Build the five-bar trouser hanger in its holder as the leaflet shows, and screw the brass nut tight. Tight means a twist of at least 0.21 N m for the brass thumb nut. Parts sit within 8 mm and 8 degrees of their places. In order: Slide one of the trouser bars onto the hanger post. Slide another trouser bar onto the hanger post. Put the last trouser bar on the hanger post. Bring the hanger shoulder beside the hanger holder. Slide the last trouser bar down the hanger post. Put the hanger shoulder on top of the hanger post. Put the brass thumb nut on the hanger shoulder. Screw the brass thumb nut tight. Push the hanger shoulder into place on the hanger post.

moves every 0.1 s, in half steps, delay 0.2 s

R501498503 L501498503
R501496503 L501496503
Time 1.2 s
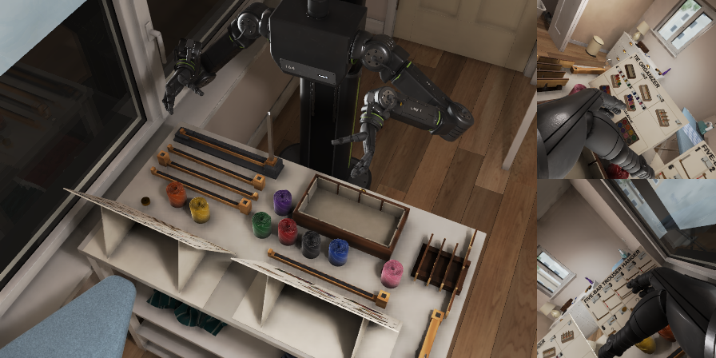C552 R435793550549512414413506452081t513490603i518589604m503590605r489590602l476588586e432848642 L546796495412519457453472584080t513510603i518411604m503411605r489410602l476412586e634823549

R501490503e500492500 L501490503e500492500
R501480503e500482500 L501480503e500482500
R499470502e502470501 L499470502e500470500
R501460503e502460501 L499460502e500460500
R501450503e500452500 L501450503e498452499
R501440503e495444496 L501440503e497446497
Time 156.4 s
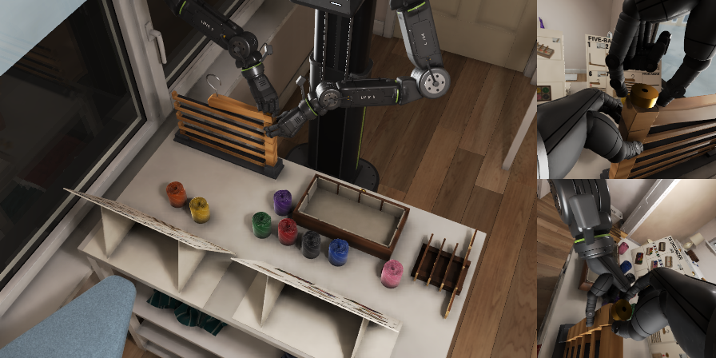C552 R496799543501600499554499416016t505520605i519560605m505538558r492535553l482533548e426727604 L496816542432564536546499589023t513481604i520446606m506445605r491464547l482465543e611786556

Rt507514499i496487497
Rt512516498i492485496
Rt515510499i493488496
Rt514510499
Rt514511498i494488496
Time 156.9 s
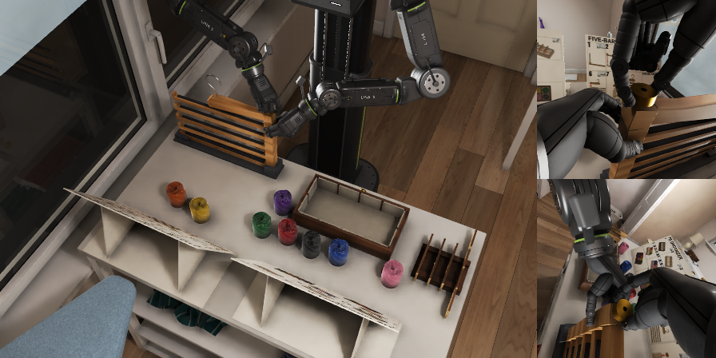C552 R495799543501600499554499416004t500529605i525552605m505538558r492535553l482533548e426727604 L496816542432564536546499589023t513480604i519445606m506445605r491464547l482465543e611786556

Rt513512497i493488495
Rt513513495i493487494
Rt512515494i493487494
Rt512516494
Ri496485495
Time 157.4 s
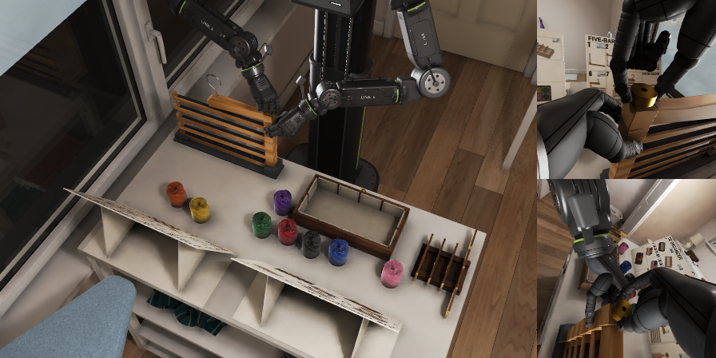C552 R495799543501600499554499416009t506525605i520555605m505538558r492535553l482533548e426727604 L496816543432564536546499589023t513480604i519445606m506445605r491464547l482465543e611786556

Rt509518494
Rt503500499i497501500
Rt502497499i499504500
Rt501496499i499505500
Rt498498500i502503500
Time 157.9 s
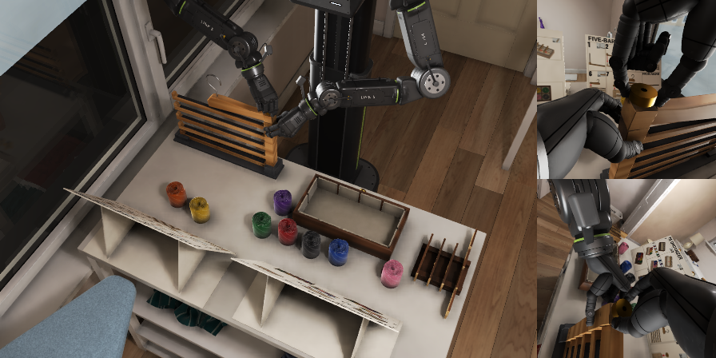C552 R495799543501600499554499416013t513522605i512558605m505538558r492535553l482533548e426727604 L496816543432564536546499589023t513480604i519445606m506445605r491464547l482465543e611786556

Rt491500500i508500500 Lt501481495m500507497
Rt485504500i513496500
Rt485507500i513493500
Rt493509500i507492499
Rt503512499i499489498
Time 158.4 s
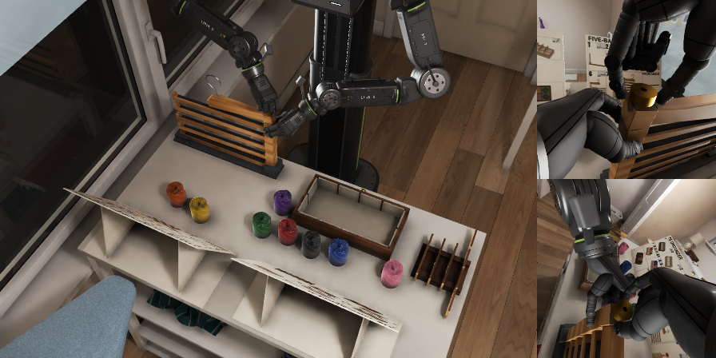C552 R496799543501600499554499416014t502521604i523559605m505538558r492535553l482533548e426727604 L496816542432564536546499589023t513480604i519445606m506445605r491464547l482465543e611786556

Rt511516498i493486496
Rt512515498i492486496
Rt514509499i494489496
Rt514510499i494489496
Rt514511497
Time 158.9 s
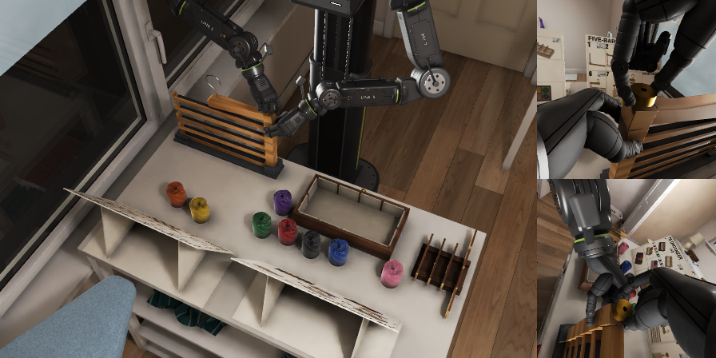C552 R496799543501600499554499416003t499530604i524552605m505538558r492535553l482533548e426727604 L496816542432564536546499589023t513480604i519445606m506445605r491464547l482465543e611786556

Rt513512496i493488495
Rt513514495
Rt513515495i494487495
R501500503t512517494i496486495
hold
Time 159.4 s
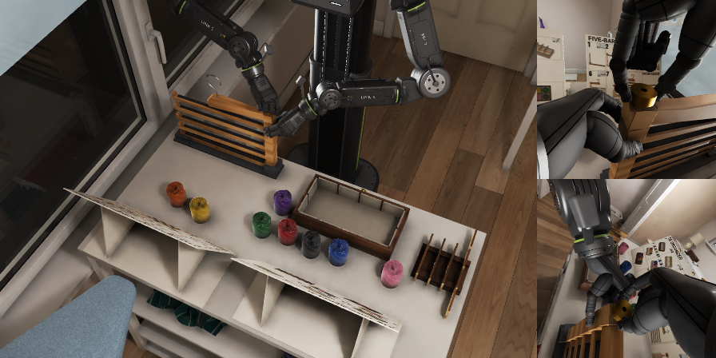C552 R496799543501600499554499416009t506525605i518555605m505538558r492535553l482533548e426727604 L496816542432564536546499589023t513480604i519445606m506445605r491464547l482465543e611786556

hold
Rt502499499i498503500
Rt501496499i498506500
Rt500496500i500505500
Rt494498500i506503500
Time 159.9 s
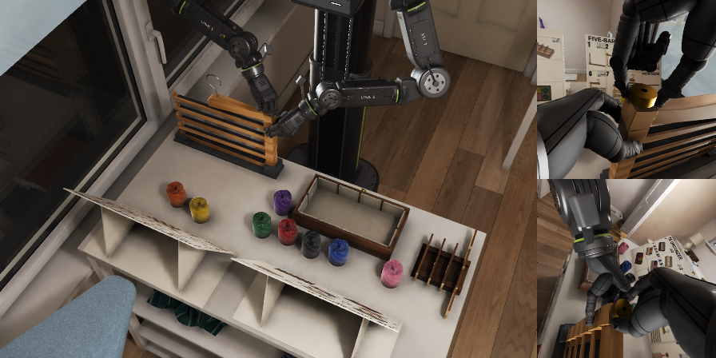C552 R495799543501600499554499416013t513522605i513558605m505538558r492535553l482533548e426727604 L496816543432564536546499589023t512480604i519445606m506445605r491464547l482465543e611786556

Rt488502500i512498500
Rt485507500i514494500
Rt489509500i509492500
Rt499511500i502490499
Rt508514499i494487497
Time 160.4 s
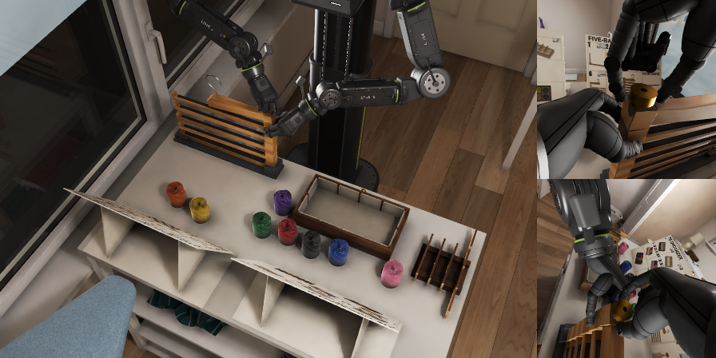C552 R496799543501600499554499416010t498524605i527556605m505538558r492535553l482533548e426727604 L496816542432564536546499589023t512480604i519445606m506445605r491464547l482465543e611786556

Rt512516498i492485495
Rt514510499i493489496
hold
Rt514510498
Rt513512496i494488495
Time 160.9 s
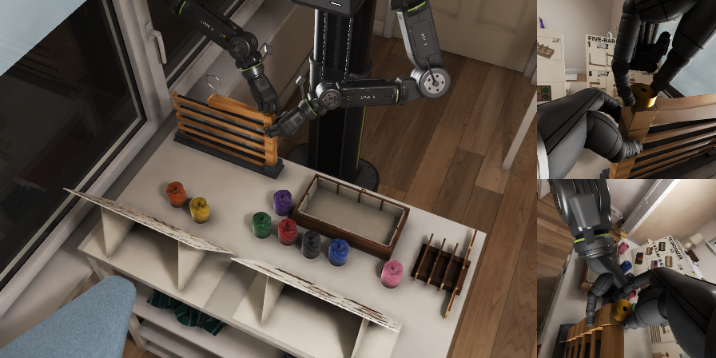C552 R495799543501600499554499416004t501529605i524552605m505538558r492535553l482533548e426727604 L496816542432564536546499589023t512480604i519445606m506445605r491464547l482465543e611786556

Rt513513495i494488495
Rt513515495i494487495
Rt513516495i495486495
Rt511517494
Rt510518494i498485495
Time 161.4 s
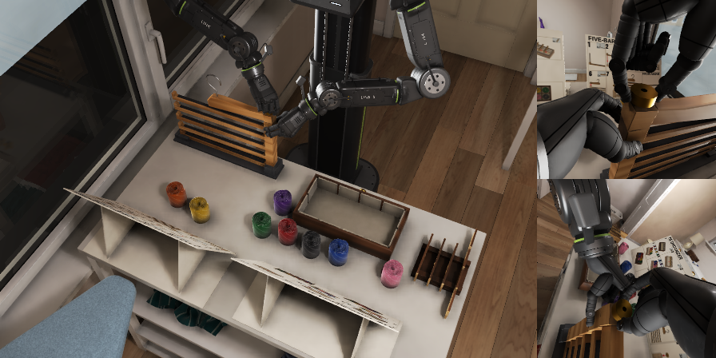C552 R496799543501600499554499416010t507524605i518555605m505538558r492535553l482533548e426727604 L496816542432564536546499589023t512480604i519445606m506445605r491464547l482465543e611786556

Rt504500499i497502500
Rt503497499i498505500
Rt501497499i499505500
Rt496498500i503503500
Rt489501500i510500500
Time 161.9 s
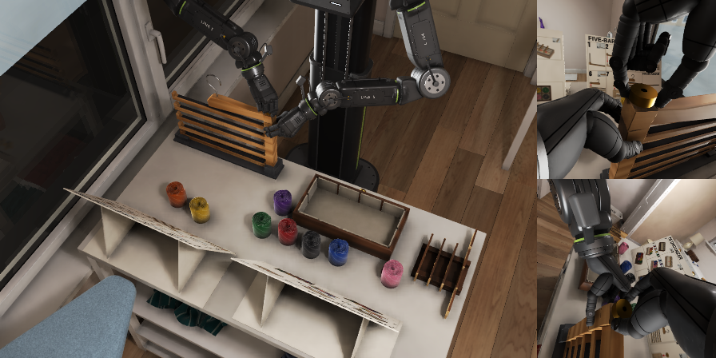C552 R495799543501600499554499416015t513521604i512559605m505538558r492535553l482533548e426727604 L496816542432564536546499589023t512480604i519445606m506445605r491464547l482465543e611786556

Rt485505500i514495500
Rt487508500i513493500
Rt495509500i505492499 Lt503481495m499507498
Rt505513499i497488497
Rt512516498i492485495
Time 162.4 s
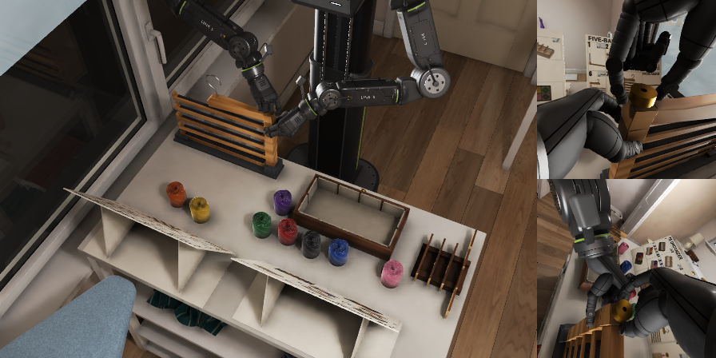C552 R496799543501600499554499416010t497524605i527556605m505538558r492535553l482533548e426727604 L496816542432564536546499589023t512480604i519445606m506445605r491464547l482465543e611786556

Rt514511499i493488496
Rt514510499
Rt514510498i494489496
Rt513512497i493488496
Rt513513496i493488495
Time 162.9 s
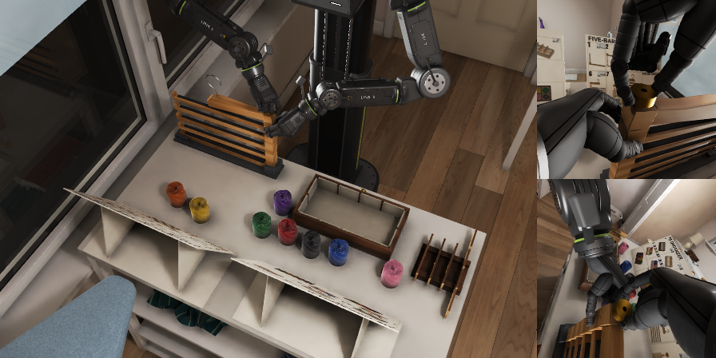C552 R495799543501600499554499416005t502528605i524553605m505538558r492535553l482533548e426727604 L496816542432564536546499589023t513481604i519445606m506445605r491464547l482465543e611786556

Rt513514495i494487495
R501500503t513516494i495486494
Rt512517494i496485495
Ri498485495
Rt504501499i498501500
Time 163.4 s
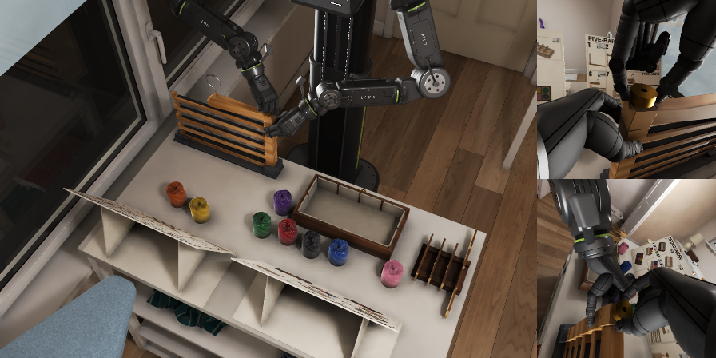C552 R496799543501600499554499416011t508523605i515556605m505538558r492535553l482533548e426727604 L496816542432564536546499589023t513480604i519445606m506445605r491464547l482465543e611786556

Rt503499499i500504500
Rt502497499i499505500
Rt499498500i501504500
Rt492500500i507501500
Rt486504500i513497500
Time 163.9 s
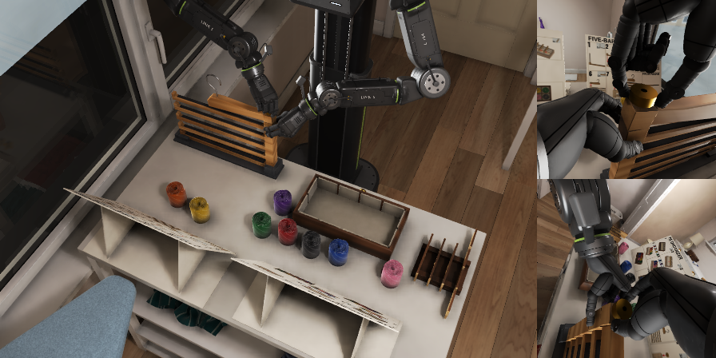C552 R496799543501600499554499416017t513520604i512561605m505538558r492535553l482533548e426727604 L496816542432564536546499589023t513480604i519445606m506445605r491464547l482465543e611786556

Rt485507500i514493500
Rt492509500i509492500
Rt501511500i500490499
Rt510515498i493486496
Rt513516498i492485495
